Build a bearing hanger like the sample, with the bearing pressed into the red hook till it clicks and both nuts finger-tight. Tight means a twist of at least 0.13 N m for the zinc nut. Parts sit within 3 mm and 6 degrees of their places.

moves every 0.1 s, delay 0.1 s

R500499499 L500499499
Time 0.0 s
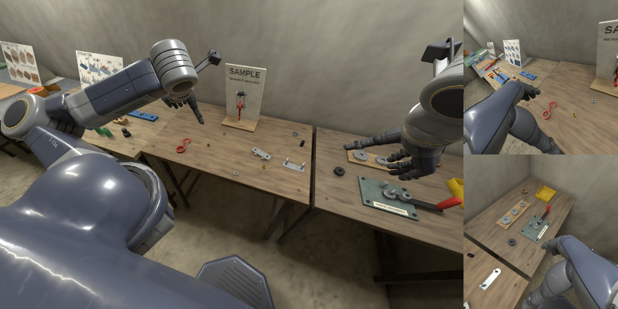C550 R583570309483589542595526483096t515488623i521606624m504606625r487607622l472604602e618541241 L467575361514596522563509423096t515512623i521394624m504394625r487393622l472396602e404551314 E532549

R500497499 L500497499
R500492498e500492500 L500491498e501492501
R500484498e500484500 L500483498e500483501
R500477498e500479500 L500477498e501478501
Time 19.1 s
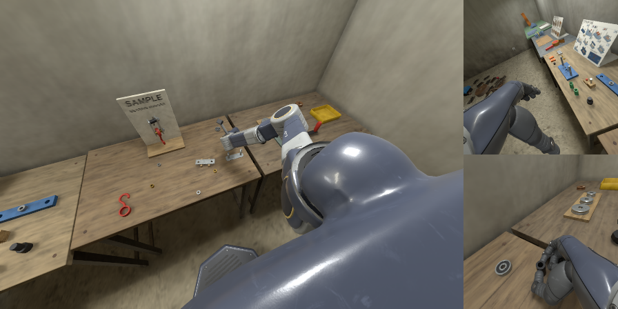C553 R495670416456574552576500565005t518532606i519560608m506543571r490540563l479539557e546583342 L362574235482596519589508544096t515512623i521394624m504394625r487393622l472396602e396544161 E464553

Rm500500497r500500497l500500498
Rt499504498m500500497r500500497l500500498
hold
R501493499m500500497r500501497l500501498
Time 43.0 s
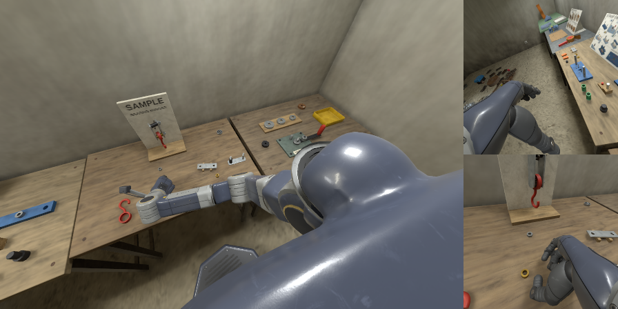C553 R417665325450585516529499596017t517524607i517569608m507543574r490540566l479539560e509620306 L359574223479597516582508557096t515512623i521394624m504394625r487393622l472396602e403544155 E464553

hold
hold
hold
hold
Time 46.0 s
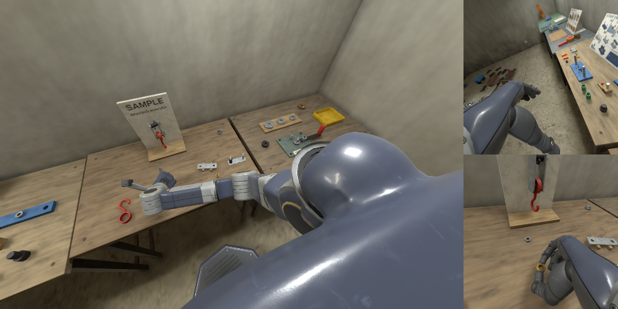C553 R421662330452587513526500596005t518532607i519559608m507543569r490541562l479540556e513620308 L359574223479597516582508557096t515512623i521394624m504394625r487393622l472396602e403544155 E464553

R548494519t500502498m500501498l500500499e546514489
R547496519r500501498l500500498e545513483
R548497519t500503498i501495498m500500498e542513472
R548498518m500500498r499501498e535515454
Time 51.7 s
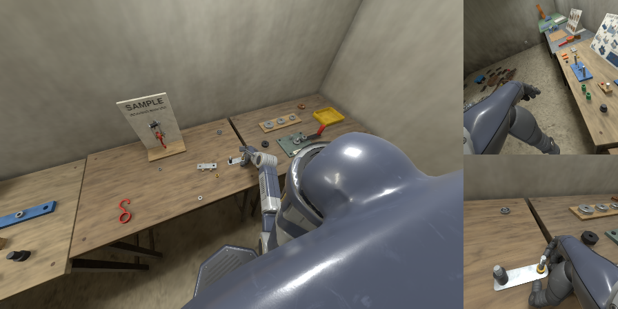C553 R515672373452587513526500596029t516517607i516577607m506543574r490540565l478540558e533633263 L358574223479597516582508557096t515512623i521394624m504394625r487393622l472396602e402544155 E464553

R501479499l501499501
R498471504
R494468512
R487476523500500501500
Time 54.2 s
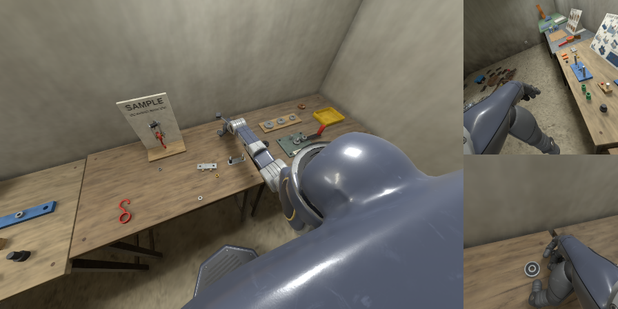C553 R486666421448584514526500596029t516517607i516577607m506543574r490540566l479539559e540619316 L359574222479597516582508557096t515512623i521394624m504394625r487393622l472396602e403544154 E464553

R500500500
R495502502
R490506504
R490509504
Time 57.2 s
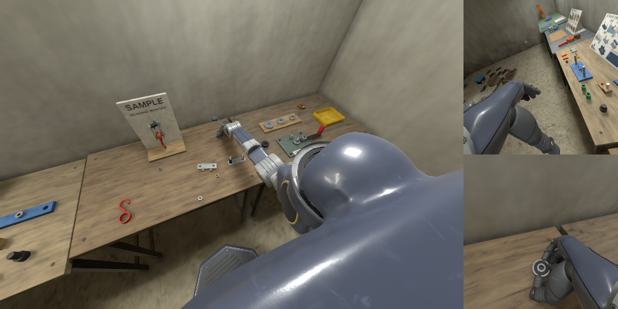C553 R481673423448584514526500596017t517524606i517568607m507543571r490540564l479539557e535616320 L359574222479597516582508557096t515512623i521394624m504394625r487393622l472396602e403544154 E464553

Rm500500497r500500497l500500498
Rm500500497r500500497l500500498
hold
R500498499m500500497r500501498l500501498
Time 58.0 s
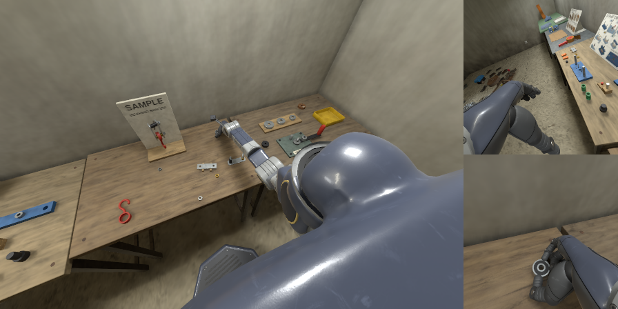C553 R479670420447584514526500596017t517524606i517568607m507544564r490540558l479540552e537619317 L359574222479597516582508557096t515512623i521394624m504394625r487393622l472396602e403544154 E464553

R470496456500497500500
R470498456r500501499l500501499
R470499456500498500500
R470500456500498500500
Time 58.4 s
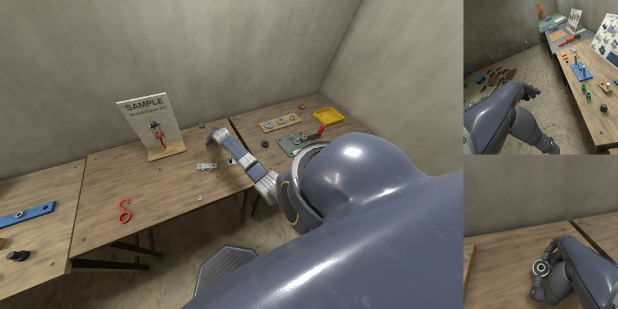C553 R466667401447584513524500597017t517524606i517568607m507545563r490541557l478542551e536626306 L359574222479597516582508557096t515512623i521394624m504394625r487393622l472396602e403544154 E464553

R470500456500498501500r499501499
R470500456500497501500e497505486
R470500456e497503490
R470500456499498500500
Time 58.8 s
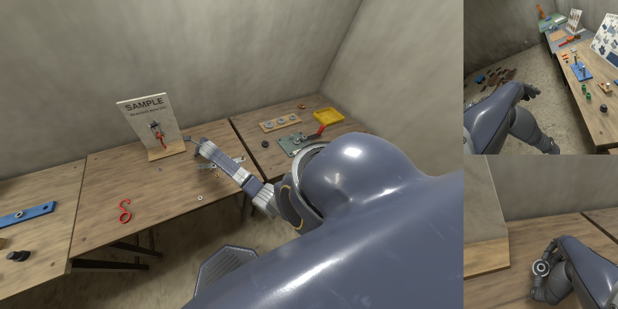C553 R454667384447584512521499598017t517524606i517568607m507545563r490542556l478542551e534630297 L359574222479597516582508557096t515512623i521394624m504394625r487393622l472396602e403544154 E464553

R470499457499497500500
R470500457
R471500456500498500500
R471500456500498500500
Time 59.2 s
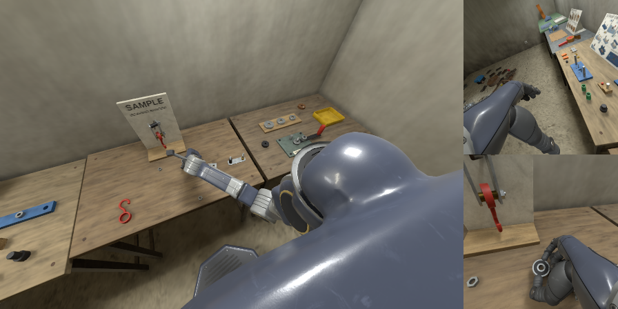C553 R438667362446584510518500598017t517524606i517568607m507545563r490543556l478542551e531631294 L359574222479597516582508557096t515512623i521394624m504394625r487393622l472396602e403544155 E464553

R471499456500498500500
R470499457500497500500
R470499457
R471500457500498500500e478494507
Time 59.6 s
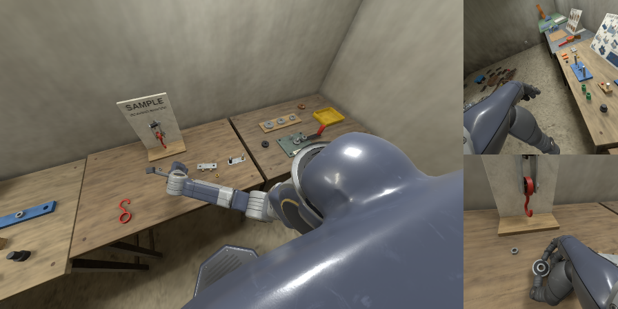C553 R426667345447584508515500599017t517524606i517568607m507545563r490543556l478542551e525630293 L359574223479597516582508557096t515512623i521394624m504394625r487393622l472396602e403544155 E464553

R471500456500497500500e476492506
R471499456e472491503
R471499456499498501500
R471499457499498500500
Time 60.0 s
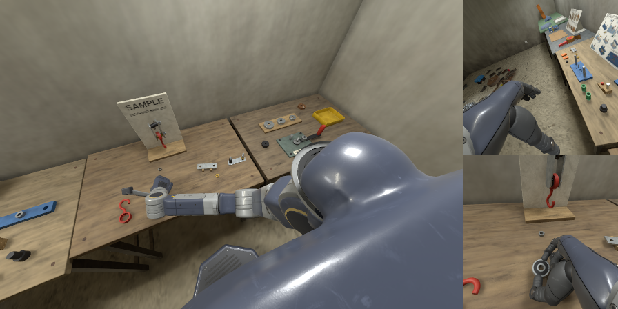C553 R411667323446584507511499599017t517524607i517568607m507545563r490543556l478542551e514627295 L359574223479597516582508557096t515512623i521394624m504394625r487393622l472396602e403544155 E464553

R471499457500498500500
R471499457500498500500
R475499462500498500500
R480498469500498500500
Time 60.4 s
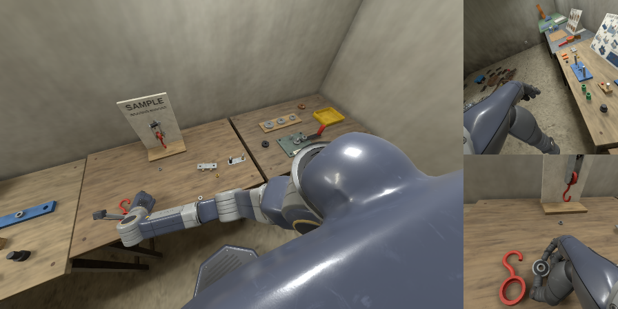C553 R397667304446584505509500600017t517524607i517568607m507545563r490543556l478542551e499621292 L359574223479597516582508557096t515512623i521394624m504394625r487393622l472396602e403544155 E464553

R490499483
R498499495
hold
hold
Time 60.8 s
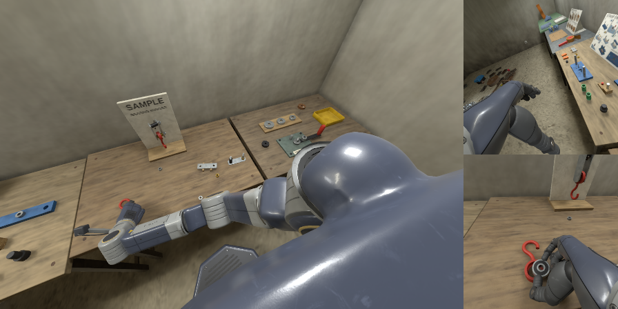C553 R392667296446584505507499600017t517524607i517568607m507545563r490543556l478542551e492618288 L359574223479597516582508557096t515512623i521394624m504394625r487393622l472396602e403544155 E464553

hold
hold
R499499500499500498500
R497500501497500496500
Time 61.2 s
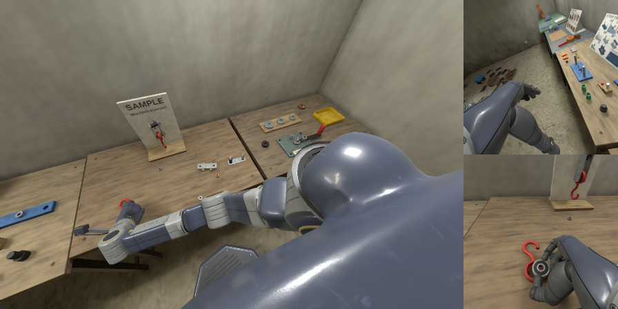C553 R391667295446584504507500600017t517524607i517568607m507545563r490543556l478542551e492618288 L359574223479597516582508557096t515512623i521394624m504394625r487393622l472396602e403544155 E464553

R496499501497500495500
R497499500498500495500
R497499500498500495500
R497499501498500496500
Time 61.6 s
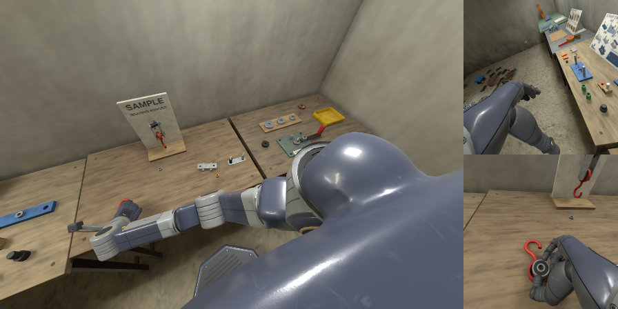C553 R390667296453588501507503600017t517524607i517568607m507545563r490543556l478542551e488615287 L359574223479597516582508557096t515512623i521394624m504394625r487393622l472396602e403544155 E464553

R499500500498500498500
R501502499
R502502500
R501501500
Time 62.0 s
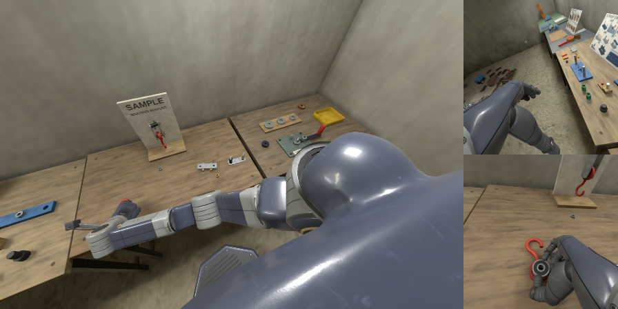C553 R389668296456590499508505600017t517524607i517568607m507545563r490543556l478542551e486613286 L359574223479597516582508557096t515512623i521394624m504394625r487393622l472396602e403544155 E464553

hold
R500499500
hold
R500499500
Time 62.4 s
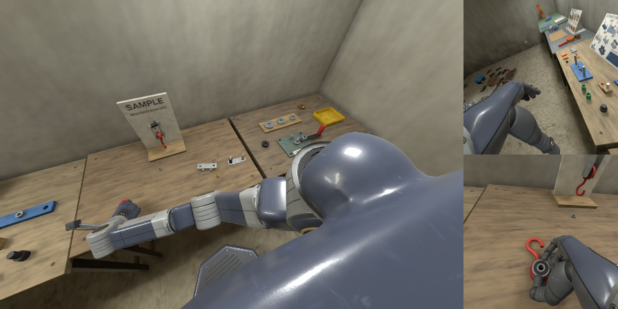C553 R388669296456590499507505600017t517524607i517568607m507545563r490543556l478542551e486612286 L359574223479597516582508557096t515512623i521394624m504394625r487393622l472396602e403544155 E464553

R501500500501500505500
R503501500501500510500
R504502500501500510500
R503501500500500508500
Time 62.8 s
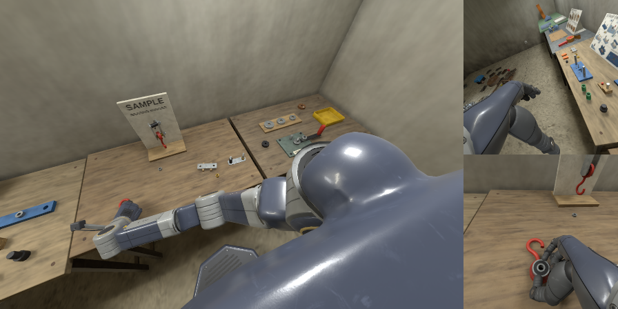C553 R388669296448585500507505600017t517524607i517568607m507545563r490543556l478542551e488615287 L359574223479597516582508557096t515512623i521394624m504394625r487393622l472396602e403544155 E464553

R502500500500500505500
hold
hold
R502494499
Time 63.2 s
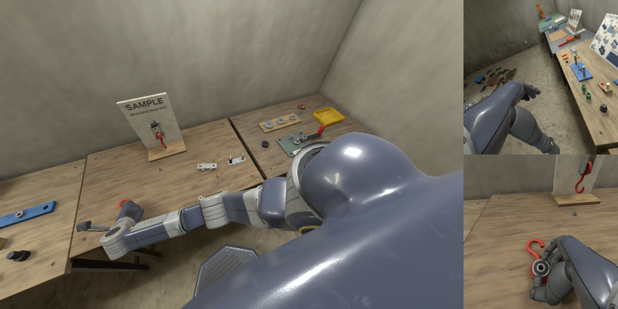C553 R388669296443582500507505600017t517524607i517568607m507545563r490543556l478542551e491617287 L359574223479597516582508557096t515512623i521394624m504394625r487393622l472396602e403544155 E464553

R503491498
R507493497e502500504
R509496496e504502504
R507498497
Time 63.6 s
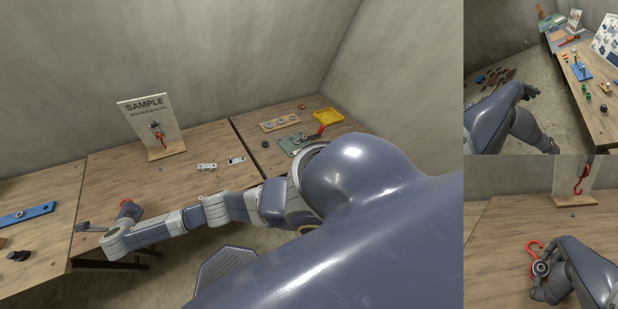C553 R390667295443582500507505600017t517524607i517568607m507545563r490543556l478542551e492618288 L359574223479597516582508557096t515512623i521394624m504394625r487393622l472396602e403544155 E464553

hold
hold
hold
R500499501500500498500
R498499501500500495500t499505498i501494499r500501500
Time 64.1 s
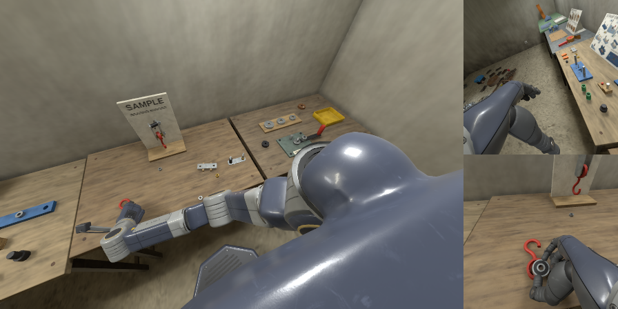C553 R391667294443582500507505600017t517524607i517568607m507545563r490543556l478542551e493618289 L359574223479597516582508557096t515512623i521394624m504394625r487393622l472396602e403544155 E464553

R498499501501500494500
R498500501501500494500
R498499502500500495500
R498498502500500495500
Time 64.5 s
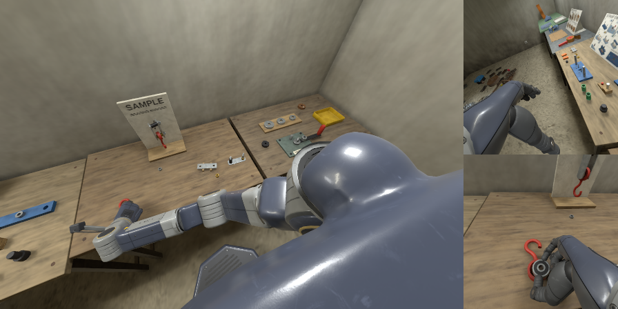C553 R390667295450587501507503600017t516525606i517569608m507545563r490543556l478542551e489615288 L359574223479597516582508557096t515512623i521394624m504394625r487393622l472396602e403544155 E464553

R499499502501500495500
R499499501501500496500
R500500500
R501501500
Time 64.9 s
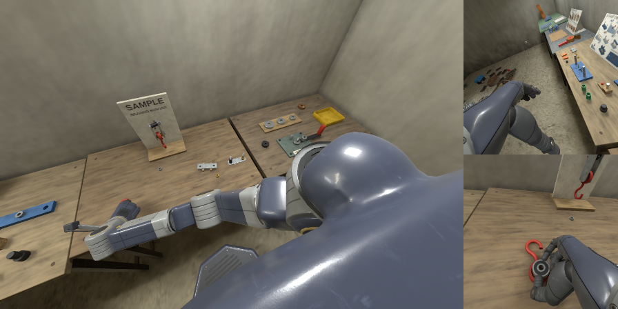C553 R389667296456590501507502600017t516525606i517569608m507545563r490543556l478542551e485612286 L359574223479597516582508557096t515512623i521394624m504394625r487393622l472396602e403544155 E464553

R502502500
R502502500
R501501500
R500500500
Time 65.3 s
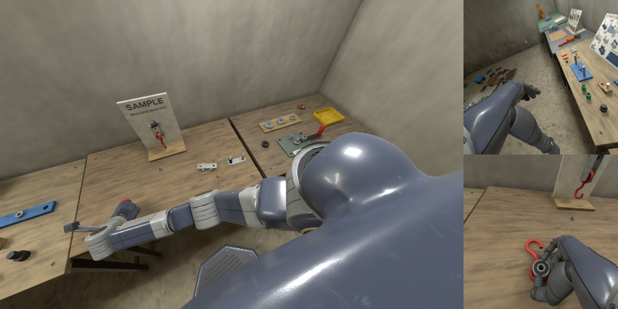C553 R389668296457590501507502600017t516525606i517569608m507545563r490543556l478542551e485612286 L359574223479597516582508557096t515512623i521394624m504394625r487393622l472396602e403544155 E464553

hold
R500499500
R501500500500500505500
R502501500500500510500
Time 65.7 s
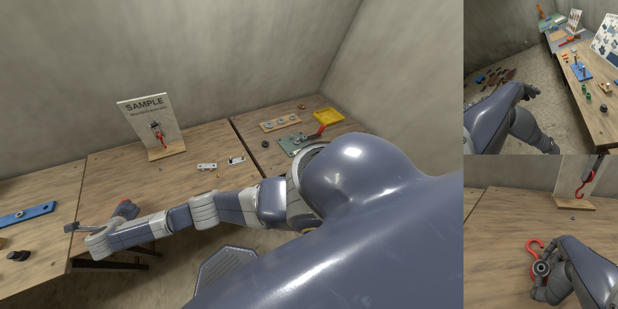C553 R388669296457590501507502600017t516525606i517569608m507545563r490543556l478542551e484611286 L359574223479597516582508557096t515512623i521394624m504394625r487393622l472396602e403544155 E464553

R503501500501500510500
R503500499501500508500
hold
hold
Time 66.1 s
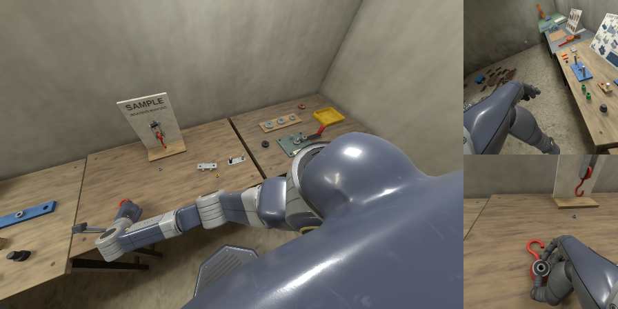C553 R388669296445584502507502600017t516525606i517569608m507545563r490543556l478542551e489616287 L359574223479597516582508557096t515512623i521394624m504394625r487393622l472396602e403544155 E464553

R501499500500500501500
hold
Rt502504498
hold
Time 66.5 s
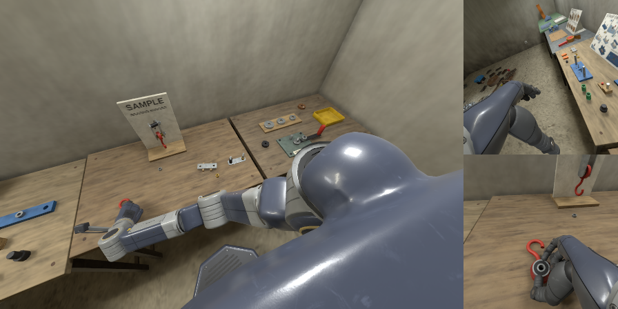C553 R388669296444583502507502600017t516525606i517569608m507545563r490543556l478542551e490616288 L359574223479597516582508557096t515512623i521394624m504394625r487393622l472396602e403544155 E464553

hold
R502499500
hold
R502499500
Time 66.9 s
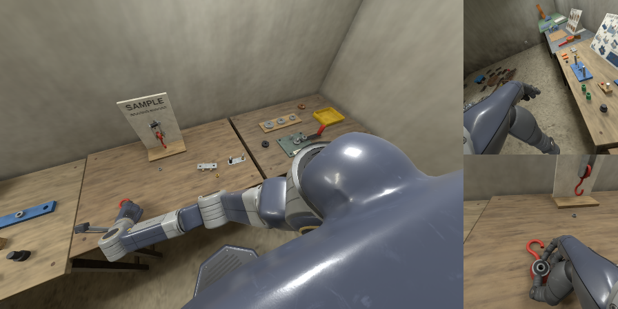C553 R388669296444583502507502600017t517524606i517569608m507545563r490543556l478542551e490616288 L359574223479597516582508557096t515512623i521394624m504394625r487393622l472396602e403544155 E464553

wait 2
Rt500502499i501497499
Rt499500500i500499500
Rt500498500i500501500
Rt500497500i500503500
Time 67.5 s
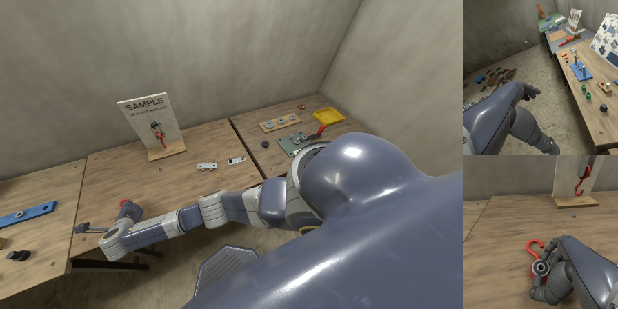C553 R388669296444583502507502600017t517524606i517569609m507545563r490543556l478542551e490616288 L359574223479597516582508557096t515512623i521394624m504394625r487393622l472396602e403544155 E464553

Rt500496501i500504500
Rt499494500i499507499m500499503r500499502l500499501
Rt499496500i499505499m500499506r500500504l501498505
Rm500500506r500499505l500499503
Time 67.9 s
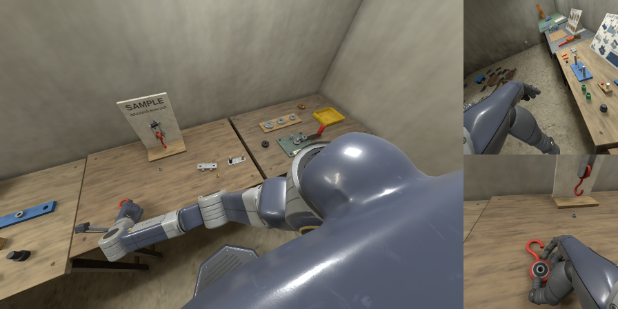C553 R388669296444583502507502600025t517519607i517574609m507544563r490543556l478542551e490616288 L359574223479597516582508557096t515512623i521394624m504394625r487393622l472396602e403544155 E464553

Rm500500506r500497505l501499505
Rm500500506r500497504l500500503
R501498500500500499500r500498503
R501496500501500497500r500500502l500500502
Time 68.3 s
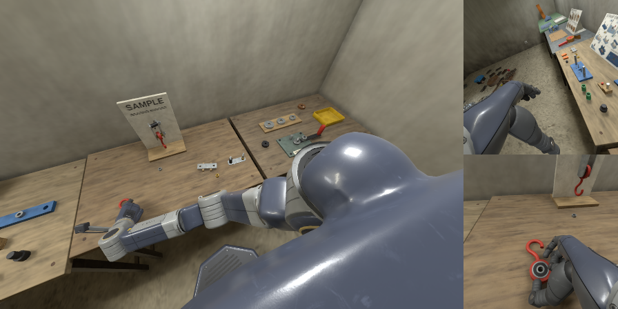C553 R388669296444583502507502600028t516517607i516577608m507543572r490540563l478540557e490616288 L359574223479597516582508557096t515512623i521394624m504394625r487393622l472396602e403544155 E464553

R501495499502500496500r500500502
R502495499502500496500
R503495500502500496500r500501501l501499501
R504496500502500496500
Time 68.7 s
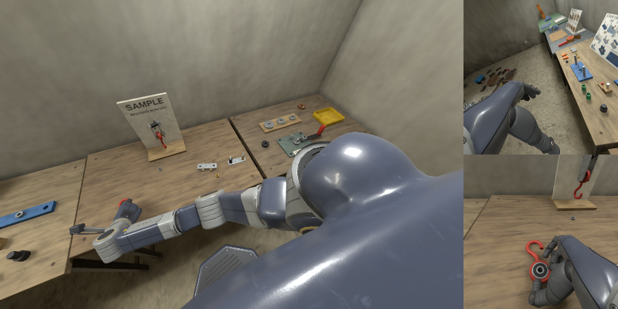C553 R389668296448586504507500600028t516517607i516577608m507544574r490539565l478540559e488615287 L359574223479597516582508557096t515512623i521394624m504394625r487393622l472396602e403544155 E464553

R504497500501501496500
R504497500501501496500
R504498500502500497500
hold
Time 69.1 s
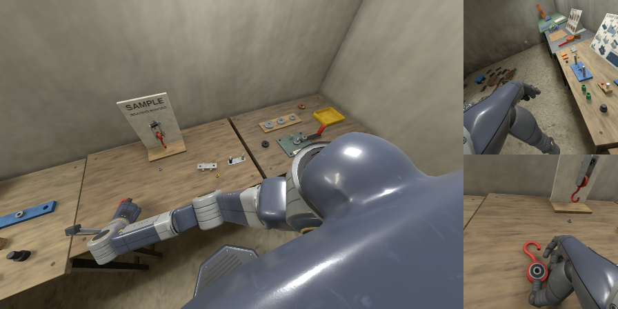C553 R390667296454589506508497600028t516517607i516577608m507544574r490540566l479539559e487613286 L359574223479597516582508557096t515512623i521394624m504394625r487393622l472396602e403544155 E464553

hold
hold
R501500500t501509500i501491500
R500500500t501512500i501488500
R499500500t501511500i501488500
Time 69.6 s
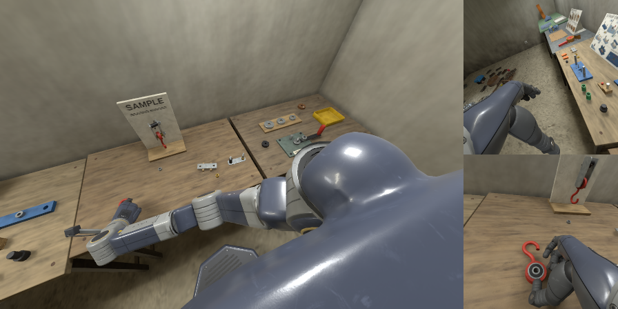C553 R390667296455589507508496600025t516519607i517575608m507544574r490540566l479539559e486613286 L359574223479597516582508557096t515512623i521394624m504394625r487393622l472396602e403544155 E464553

R499500500i501495500
R499501500i501496500
R499501500i500499500
R500501499t500499498i501492497m500500499r500500499l500500499
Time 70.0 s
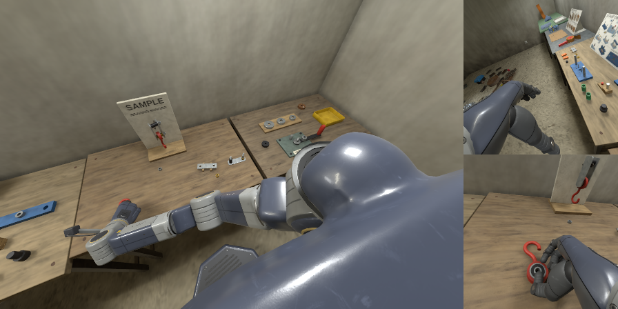C553 R389667296455589507508496600008t517530607i518564608m507544574r490540566l479539559e485612286 L359574223479597516582508557096t515512623i521394624m504394625r487393622l472396602e403544155 E464553

R500501499t500500499i500498500m500500501r500500501l500500501
R500501500t500503499i500497499m499500500r500499500l500499500
R500501500t501510497i501493497m500500497r500500498l500500498
R501501500t500501500i500501500m499500500r500501500l501500500
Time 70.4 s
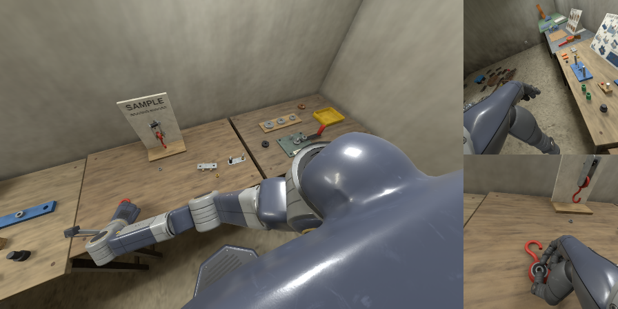C553 R389668296455589507508496600005t517531606i518559607m506543574r490540566l479539560e485612285 L359574223479597516582508557096t515512623i521394624m504394625r487393622l472396602e403544155 E464553

R501501500i499504502m500500501r500500501l500500501
R502503500t500496502
R501504500t500499501
R502505500
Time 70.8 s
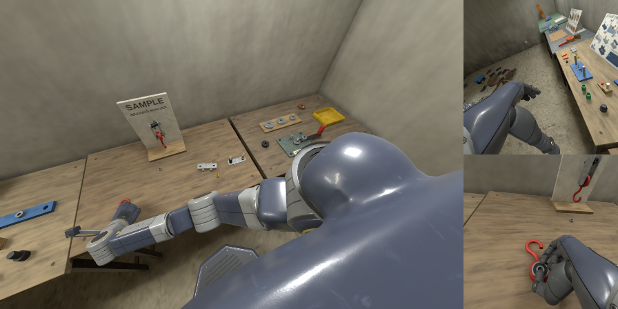C553 R388669296455589507508496600004t517533606i518560608m506543574r490540566l479539560e484612285 L359574223479597516582508557096t515512623i521394624m504394625r487393622l472396602e403544155 E464553

R502506500t500500501
R502508500
R502509501
R502509501t499499502
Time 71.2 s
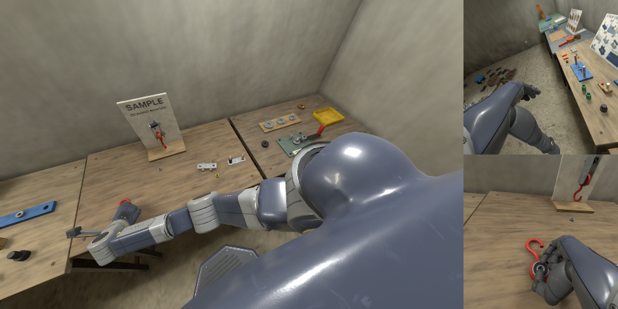C553 R388670296454589507508496600004t518534605i518561608m506543574r490540566l478539560e483612284 L359574223479597516582508557096t515512623i521394624m504394625r487393622l472396602e402544155 E464553

Rt499498503
R502509501
Rt499498504
Rt499502503i500496501
Rt499503502
R502508501i501495500
R502501502500498498500i501495500
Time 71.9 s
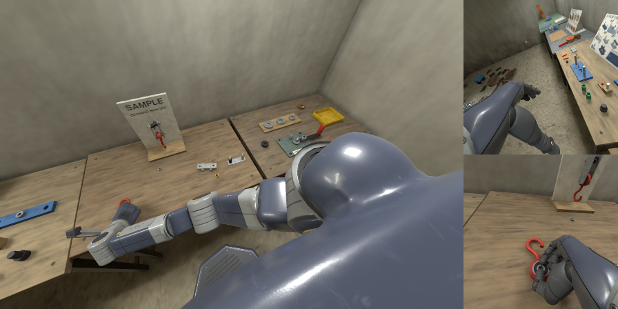C553 R387670296454589507507496600002t518535605i518560608m506543574r490540566l478539560e483611284 L358574223479596516582508557096t515512623i521394624m504394625r487393622l472396602e402544156 E464553

R502493502500495497500t500502501i501495500
R502490503500491497500i500495500
R502490502500486496500t500502500i500496500
R502493501500483495500t500503500
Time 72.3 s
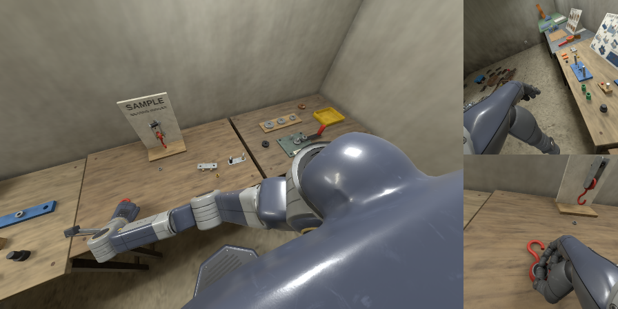C553 R389668296457590503499496600000t518537606i519554608m506543574r490540566l478539560e487613287 L359574223479597516582508557096t515512623i521394624m504394625r487393622l472396602e403544155 E464553

R501493501500482495500t500504500
R501494502501483494500t500504500i500499499e507500514
R501495503501483494500t500503498i501495497
R500495503501483495500t502512492i503487491m500500498r500500498l501501498
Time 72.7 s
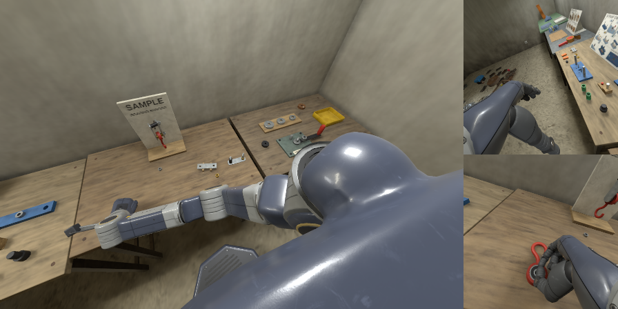C553 R389666297466594494473497596000t518540607i519552609m506543574r490540566l478539560e490615293 L359574223479597516582508557096t515512623i521394624m504394625r487393622l472396602e403544155 E464553

R502495502502483495500t503519486i505481485m500500497r500500497
R502494502502482495500t504521484i505480484m500500497r500500497l501500497
R501494502502482495500m500500497r500500497l501500497
R501494502503483496500m500500497r500500497
